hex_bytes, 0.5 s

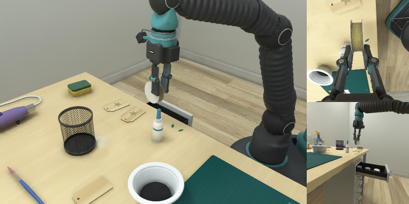R 31 351 617, -1 100 -7, 77 5 64, 19. Camera 695, 2 54 84, 100 -3 0

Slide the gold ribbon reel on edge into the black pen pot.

8336877549966A7BF9E8D
